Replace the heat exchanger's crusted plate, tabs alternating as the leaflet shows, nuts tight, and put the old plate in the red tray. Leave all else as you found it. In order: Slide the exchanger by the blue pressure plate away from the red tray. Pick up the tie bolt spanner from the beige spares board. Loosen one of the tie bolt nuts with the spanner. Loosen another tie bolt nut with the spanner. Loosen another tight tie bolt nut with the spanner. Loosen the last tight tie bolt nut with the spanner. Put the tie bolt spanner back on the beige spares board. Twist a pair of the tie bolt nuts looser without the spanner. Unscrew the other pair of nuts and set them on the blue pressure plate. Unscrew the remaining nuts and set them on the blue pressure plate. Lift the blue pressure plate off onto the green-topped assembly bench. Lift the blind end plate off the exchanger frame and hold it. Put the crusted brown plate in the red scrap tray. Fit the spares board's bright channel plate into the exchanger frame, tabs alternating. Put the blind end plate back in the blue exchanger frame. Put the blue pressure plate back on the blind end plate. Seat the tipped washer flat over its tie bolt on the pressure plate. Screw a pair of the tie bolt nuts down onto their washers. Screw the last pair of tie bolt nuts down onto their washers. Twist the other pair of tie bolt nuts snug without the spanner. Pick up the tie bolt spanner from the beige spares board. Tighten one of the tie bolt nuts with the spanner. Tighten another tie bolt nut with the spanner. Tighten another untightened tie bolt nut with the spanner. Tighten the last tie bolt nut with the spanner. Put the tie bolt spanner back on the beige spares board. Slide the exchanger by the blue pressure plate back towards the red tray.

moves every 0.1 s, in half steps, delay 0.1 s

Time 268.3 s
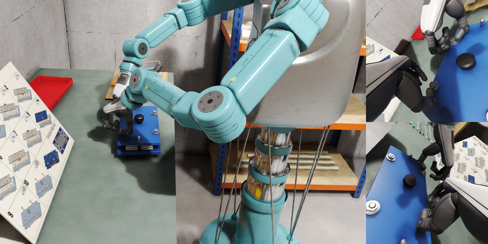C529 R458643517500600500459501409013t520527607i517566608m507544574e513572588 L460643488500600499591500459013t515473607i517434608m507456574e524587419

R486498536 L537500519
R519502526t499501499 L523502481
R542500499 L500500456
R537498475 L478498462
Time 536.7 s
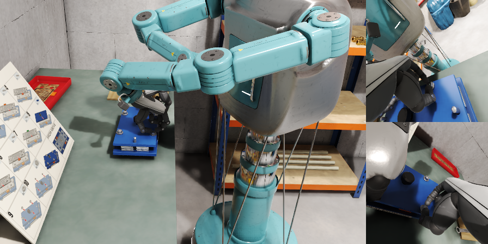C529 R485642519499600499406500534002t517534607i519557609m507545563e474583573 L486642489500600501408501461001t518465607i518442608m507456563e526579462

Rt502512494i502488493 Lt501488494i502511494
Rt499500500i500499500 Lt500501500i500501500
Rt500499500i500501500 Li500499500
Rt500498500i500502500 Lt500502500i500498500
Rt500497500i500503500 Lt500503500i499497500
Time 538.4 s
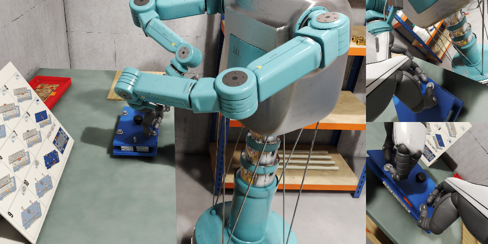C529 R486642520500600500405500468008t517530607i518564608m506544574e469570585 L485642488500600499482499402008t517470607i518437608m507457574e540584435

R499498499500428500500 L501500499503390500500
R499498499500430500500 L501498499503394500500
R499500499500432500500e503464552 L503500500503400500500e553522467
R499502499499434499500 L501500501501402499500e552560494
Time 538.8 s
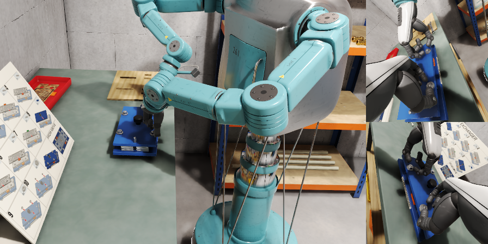C529 R485641519500600500432500426008t517530607i518564608m506544574e469564597 L486642488500600499554500416008t517470607i518437608m507457574e553586423

R499502499499432499500 L500502500500398500500e543574513
R501502499500430500500e504464525 L498502496499392501500
R501502499501428499500e503472517 L500502497499390501500
R501504499501426499500e501470499 L500502497500388500500
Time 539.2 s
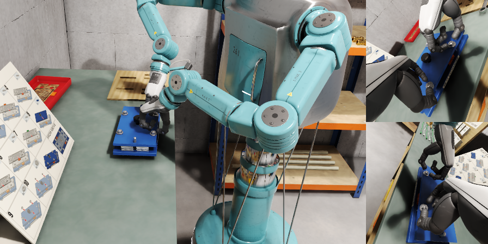C529 R486642519500600501476501403008t517530607i518564608m506544574e470557602 L486642488501600500597499474008t517470607i518437608m507457574e558600427

R501502499499428499500e498448476 L500502497500392500500
R504502496499432499500e499414425 L501504499499398501500e465540572
R498500496497452500500 L503504500497428500500
L503502500497466500500
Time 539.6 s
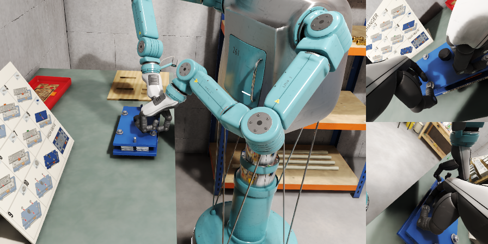C529 R486642519500600500521500402008t517530607i518564608m506544574e470543591 L486642488499600501592500540008t517470607i518437608m507457574e553608440

L500502500
R501500501
hold
hold
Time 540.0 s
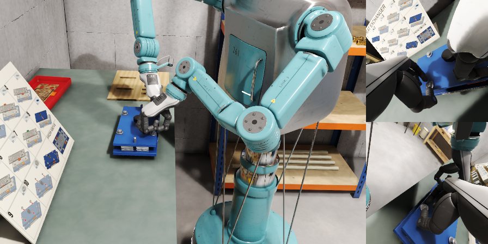C529 R485642519500600499522499403008t517530607i518564608m506544574e471541590 L486642488499600500590500544008t517470607i518437608m507457574e553608441

hold
R499502499501494501500t500501500i500498500e501498493 L500500500500496500500t500499499i500501500
R501502499501488501500t500505500i500495500e496528521 L500500500500492500500t500495499i500505500
R501500499500484500500 L500500500501490499500
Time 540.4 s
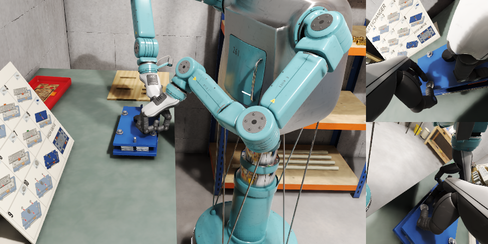C529 R485643518499600500526500403006t518532607i518562608m506544574e470543590 L486642487500600500589500546006t517469606i518438608m507457574e553608441

R501498501499486499500i501495500 L499500501500490500500t500496500i500505500
R500500500499494499500t500498499i501494499 L500500500500496500500i500505500
R500500500500504500500i501495500e500500503 L501500499500504500500i500499500
R500500500500508500500t500499499i500499500e501490490 L501502499500510500500t501496497i502507496m500500499
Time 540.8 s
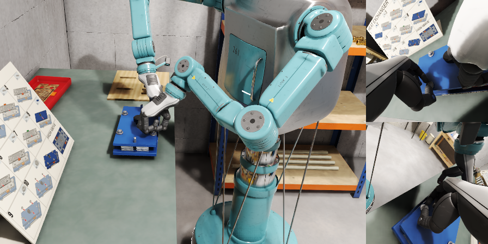C529 R485642519500600500530499405003t517532607i519557608m506544574e470548595 L486642488500600500587500548001t518465607i518441609m507457574e552608442

R500500500500510500500t501508496i501493495m500500499e501488490 L500502500500510500500t502487492i503514491m500500497
R500502503500510500500t502517492i503486490m500500497e500496503 L500500500500510500500t502481487i504520486
R501500501500510500500t503521487i505481485 L500500500500510500500t502481488m500500497
R501500501500510500500m500500497 L499500501500510500500t502479487i504521486m500500497
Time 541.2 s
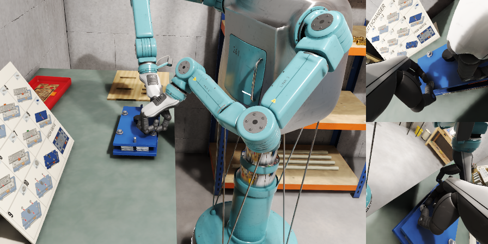C529 R486642519500600500524500403002t517534606i518557608m507544572e470547595 L486643487500600500591500542001t518465606i519441608m507457571e553608440

R503502500500512500500t503522486i505479484m500500497 L499500501500516500500m500500497
R504502501501530499500m500500497 L499500501500544500500m500500497e514478464
R501502501501550499500t504522486m500500497 L499502501500572500500t503479486i505521485m500500497
R500502503500566500500 L499502501500592500500
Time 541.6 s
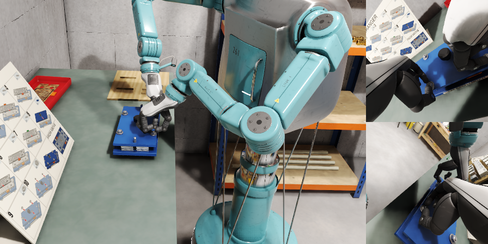C529 R486642519500600501503501400001t516534607i518557609m507544568e471558604 L486642487500600500599500514001t517465607i518442609m507456567e556604434

R500502503500572500500m500500497 L499502501500604500500m500500497
R500502503500574500500 L500502503500606500500
R502502504499572501500 L501502501500602500500e489438465
R502502504499570501500m500500497 L501502501500598500500m500499498
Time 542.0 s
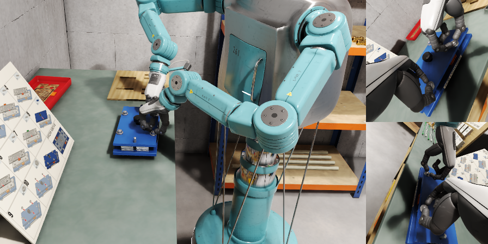C529 R485642519500600500454500411001t516534607i519557609m507544566e473572607 L485642488500600500583500444001t517465607i518442609m507456564e557593424

R502502504499568499500e500538465 L501502501500596500500
R502502504500568500500 L501502501500596500500
R503502506500570500500 L503502503499602499500
R504502504501574499500m500501499e501538435 L503502503497608500500
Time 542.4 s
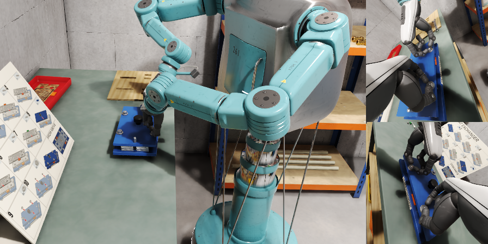C529 R485642519500600499418499443001t516534607i519557609m507544563e473581599 L485642488500600500528500404001t518465607i518442609m507455563e549588427

R504502504501576499500e502530425 L503502503500612500500
R506502505501578499500 L503502503500614500500
R506502505501578499500e515536432 L506502503500614500500e428472594
R507502504501576499500e512520429 L504502501499612501500
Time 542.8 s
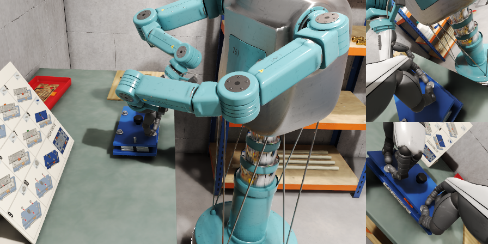C529 R485642519500600499400500494002t516534607i519557609m507545562e474587584 L485642489500600501451501413001t518465607i518442609m507455563e534584444

R509502503503576500500e502484422 L504502501499612501500
R509502503503572500500e496460425 L506502500499604501500
R507502504503546500500e497466451 L503502500500568500500
Re498486479 L503500500
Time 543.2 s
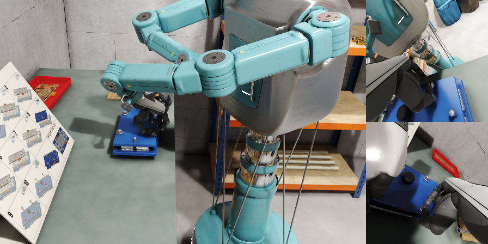C529 R485642519499600499408500540002t516534607i519557609m507545562e474582571 L486642489500600501407501462001t518465607i518442609m507455563e526579462

hold
R507500501501500499500
hold
L501502499499500501500
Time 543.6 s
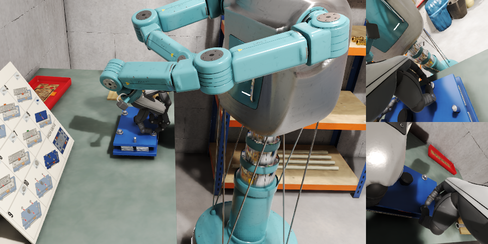C529 R485642519499600499409500541002t517534607i519557609m507545562e474582571 L486642489501600501407501464001t518465607i518442609m507455563e525580462

Rt502512494i502488493 Lt501489493i503512493
Rt499500500i500499500 Lt500501500i500501500
Rt500499500i500501500 Li499499500
Rt500498500i500502500 Lt500502500i496497500
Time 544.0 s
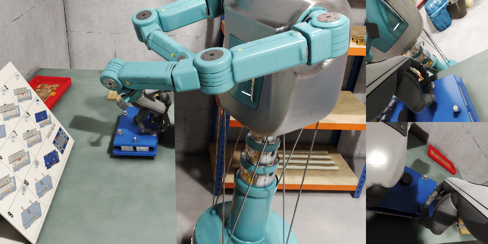C529 R485642520499600499409499541002t516534607i518558609m507545562e474582571 L486642489500600501407501464002t518466607i520443609m507455563e526580462

R506502503t500497500i500502499 Lt500503500i498496500
Rt500496500i500502499 Lt500504500i499496500
Ri499505499m500499504 Li499495500m500501503
Rt501498500m500499506 Lt500501500i500497500m500501506
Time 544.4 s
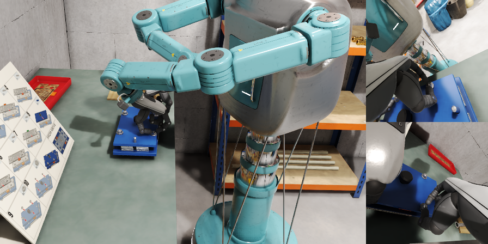C529 R486642520500600500409500541007t516531607i518561608m507545563e474582571 L486643489500600500407500464008t518469607i518438609m507456563e526580462

Rt501500500i500502500m500501507 Li500499499m500500507
Rm500500506 Lm500500506
R499500499500482500500i500499500m500500506e493476502 L500498500500476500500m500500506
R499498499500454500500e483450515 L500498500500432500500
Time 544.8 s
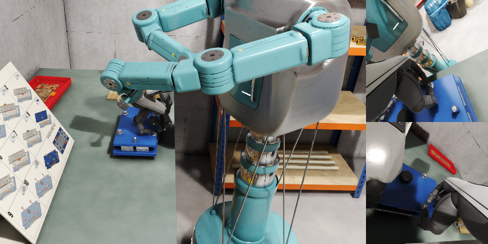C529 R486643520500600500407500537008t517531607i518563608m507544571e473581571 L486643489500600500409500459008t518469607i518437608m507456571e526580461

R497496500500432500500 L499498499500400500500
R500496500501424499500e482450546 L499498499500386500500
R500498500501422499500 L499496499500384500500e567520390
R497498500500422500500m500500501e488468565 L500496497503384500500
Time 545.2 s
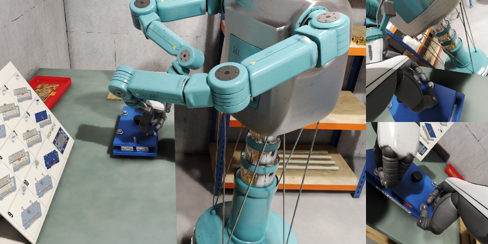C529 R486642520500600500401500486008t517531607i518563608m507544573e470570578 L485642489500600499462499408008t518469607i518437608m507457574e536584440

R497498500499424499500 L500498497503388500500
R497498500499428499500 L500498497503392500500
R499498499500432500500e499464557 L500498497501398501500
R500500497500434500500 L503502500503402500500e548502460
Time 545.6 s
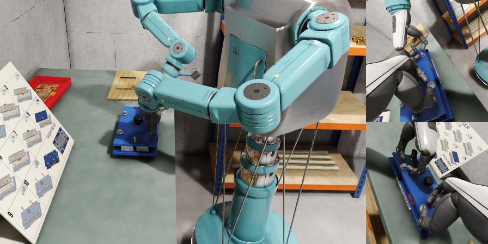C529 R485642520500600500421500439008t517531607i518563608m507544574e469564592 L485642488500600499537499407008t518469607i518437608m507457574e550585425

R500500497499434499500 L503500500503404500500e543528480
R500500500499434499500 L503502500501402499500
R500500500499434499500e507482542 L500502497500400500500
R499502499500430500500e507490534 L499500499499396501500
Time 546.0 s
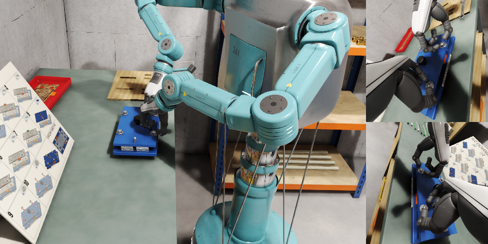C529 R486642519500600500458500409008t517531607i518563608m507544574e470558601 L486642488501600500587499451008t518469607i518437608m507457574e557592423

R501504499500426500500e503482517 L499502499499390501500
R501504499499432499500e500466492 L499502499500396503500
R500502497499446499500e498458473 L500502497500418503500
R500500497500458500500e497450459 L501502499500436500500
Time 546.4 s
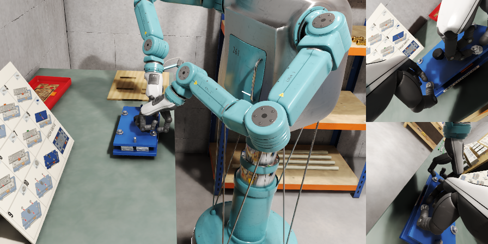C529 R486642519501600500503500400008t517531607i518563608m507544574e470552601 L486642488499600501598501518008t518469607i518437608m507457574e554601432

R504502498500460500500e500438442 L501502499499444499500
R501500499500468500500e504438435 L501502501499454499500
R497498497499484501500 L501502501499474499500e492516529
hold
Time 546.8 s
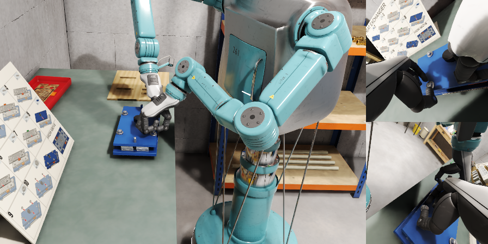C529 R486642519500600500524500403008t517531607i518563608m507544574e470542590 L486643488500600500588500548008t518469607i518437608m507457574e551605440

hold
hold
R500500500t500501500i500498500 L499500499500520500500t500498500i500502500
Rt500505500i501495500 L499500499500536500500t500495500i501505500
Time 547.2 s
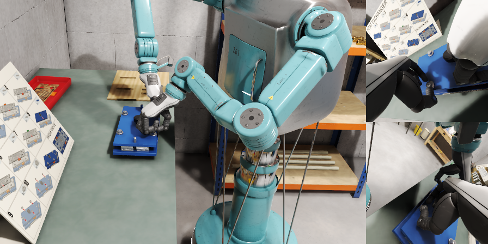C529 R486642519500600499524499403008t517531607i518563608m507544574e470542591 L486643488500600500590500544007t518469607i518437608m507457574e551605439

R503502500501502499500i501494500 L499500499500532500500
R501502501500506500500i501494500 L500500500500518500500i501505500
R500500500500510500500t500498499i500494499 L500500500500510500500i500505500
R497500500500512500500i500494499 L499500501500510500500t500500498i500503498
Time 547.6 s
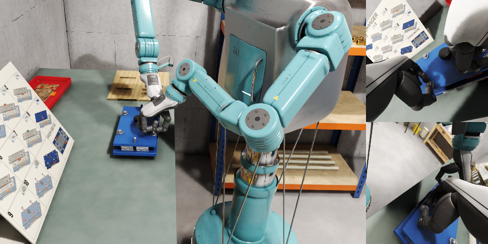C529 R486642519500600500520500402002t517533607i518557609m507544574e470547595 L486643487500600500596500529001t518465607i519441608m507457574e553604436

R497500500500510500500t501506496i501492495m500500499 L500500500500510500500t500499498m500500499
R499502501500510500500t502516492i503486490m500500497 L500500500500510500500t500496497i501505497m500500498
R500502503500510500500t503522487i505481484 L500500500500510500500i501506498m500500497
R500502503500514500500m500500497 L500500500501516501500t500495498
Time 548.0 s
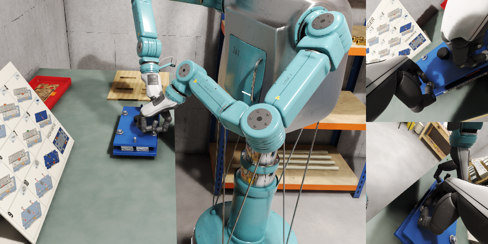C529 R485642519500600500513500401002t517533606i519557609m507544572e470552600 L486643487500600500598500522001t518466606i518442608m507456572e554603434

R503502503501540499500t503522486i505478483m500500497 L499500501500550500500i501507497m500500498e514474464
R502504504501568499500m500500497 L500502503500590500500t500494497
R499504504500586500500m500500497 L500504503501610499500t500493497i501508496m500500499
R499502504499590501500 L500504503501614499500m500500499e497432456
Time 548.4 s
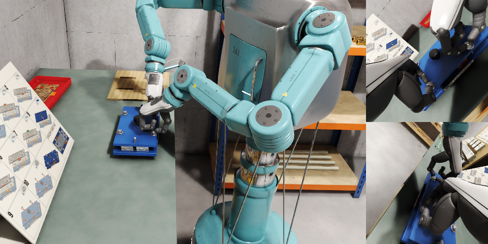C529 R485642519500600501473501404001t516534607i519557609m507544569e472567607 L485643487500600500595500469001t518466606i518442608m507456570e557595425

R500502506499584501500m500500497 L501504501500606500500t501492496i502509495
R500502506499576499500e500544465 L501502501500596500500m500500499
R500502506500572500500 L501502501500592500500t501491495i502510494
R503502506500574500500i505478483m500500497 L501502501500594500500t500490495m500500499
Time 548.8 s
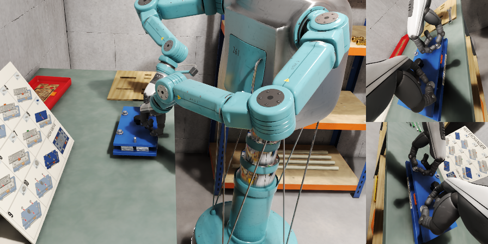C529 R485642519500600499426500433001t516534607i519557609m507544566e472578601 L485643488500600500552500415002t518466606i518442608m507456569e552586423

R503502506501576499500e502542436 L503502503500598500500
R504502507501580499500 L503502503499606499500t500489494i502512493m500500499
R506504505501584499500e513544425 L503502503499614499500
R506504505501588499500e513528419 L504502501499616501500i503513493m500500498
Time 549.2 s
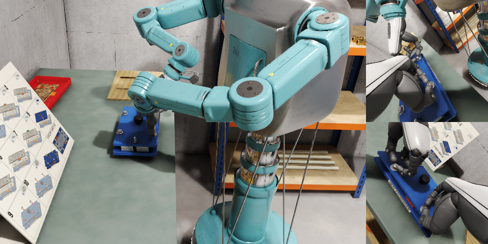C529 R485642519500600499401500483001t517534607i519557609m507544563e474587587 L485643488500600500481500402001t518466606i518442608m507456568e540585435

R509504505501588499500e506500415 L504502501499616501500t500488494i503513492e430472601
R509504505503588500500e499464411 L504502501500616500500t500487493i503514491
R509502505503580500500e498452421 L504502498500606500500t501487493i501514491m500499498
R509502503503550500500e499468452 L503502500499566501500t501486493i502515491
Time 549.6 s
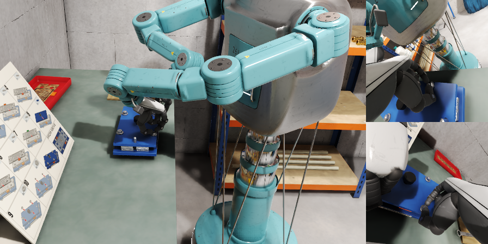C529 R485642519500600499409500542001t517534607i519557609m507544563e474582571 L486643489500600501417501444002t518466606i519442608m507456566e527580457

R509502503501520499500e501488482 L503502500499526501500t502486492i503515490
L501502499t501485492i503516490
Lt501484491
Li504517489
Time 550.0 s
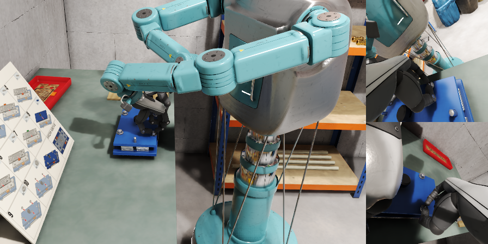C529 R485642519500600499414500551001t517534607i519557609m507544563e474580568 L486643489500600501411501454002t518466607i519442608m507455565e526579460

Rt504521487i505479484m500501499 Li503516489
Rt502511494i502489493 Lt501492496i501508495
Rt500499500i500499500m500499500 Lt501500500i501500500
Ri500501500m500499501 Lt501501500i500499500
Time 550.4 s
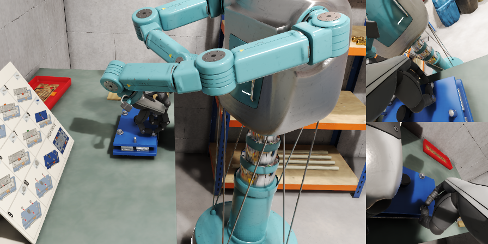C529 R485642520500600499414500551002t518534607i519557609m507545563e474580569 L486643489500600501411500454002t517466607i519442608m507455565e526579460

Rt500498500i500502500 Lt501502500i501498500
Rt500497500i500503500 Lt501503501i500497500
Rt500496500i500503500 Lt500504500i500496500
Rt500494500i499508499m500500504 Lt500504500i499494500m500501504
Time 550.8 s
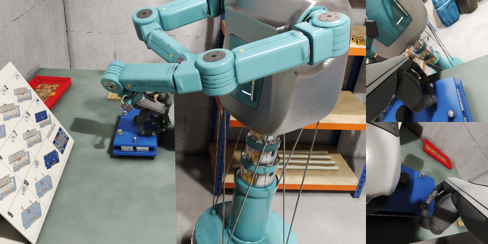C529 R486642520500600500414500550006t517531607i519560609m507544563e474581568 L486643489500600500411500454006t518469607i519439608m507455565e526579460

Rt500497500i498508498m500500506 Lm500500506
Ri499504499m499500508 Lm499500506
Rm499500506 Li499499500m499500505
Ri500498500m500500505 Lt499500500m499501504
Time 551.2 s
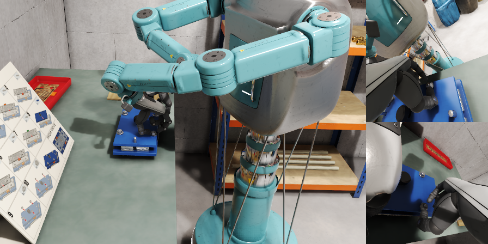C529 R486643520500600500413500550012t517528607i517567608m506544571e474581568 L486643489500600501411500454011t518471607i518435608m506456571e526579460

Rm500500503e497490497 L500498500
R500494500 L500494500
R500488500e494476495 L500488500
R500488500e494478495 L500488500
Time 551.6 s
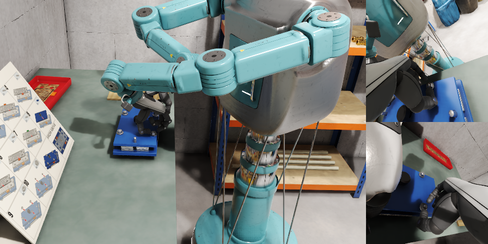C529 R486641520500600500413500550011t517528607i517566608m506543574e474578568 L486642489500600501411500454010t517471607i517435608m506457574e526579459

hold
R500498500
hold
hold
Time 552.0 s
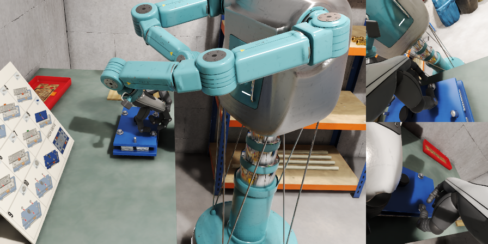C529 R486641520500600500413500550011t517528607i517566608m506543574e473576567 L486641489500600501411500454010t517471607i517435608m506457574e526579458

R500490500 L500488500t500501500
R497478500500496500500e494476500 L499478501500494500500
R489478500500478500500e489462512 L489478500500468500500
R477486501500458500500e485458530 L479486499500438500500
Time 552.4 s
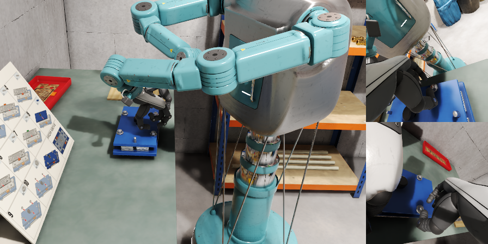C529 R485637520500600500411500545011t517528607i517566608m506543574e472572568 L485638489500600500415500447011t517472607i517435608m506457574e527578456

R467492500500442500500e486460544 L470492497500416500500
R463494498500434500500e485460557 L467496497500406500500
R462496500500430500500e487460567 L463498498500398500500
R460498498500428500500e490462575 L462498497500392500500
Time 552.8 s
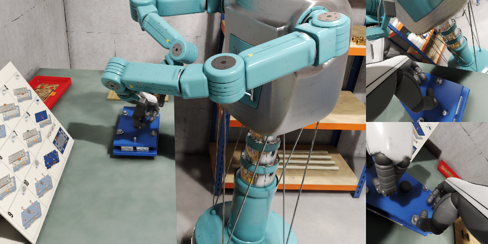C529 R478636520500600500400500501011t517528607i517566608m506543574e469564579 L478637488500600499465499406011t517472607i517435608m506457574e532579445

R458498498499424501500e496466584 L459498497501388501500
R458500498499424501500e501468581 L460500498501388501500
R462500500499428499500 L463500498501394501500
R465500500499434499500 L466500498501402501500e517478467
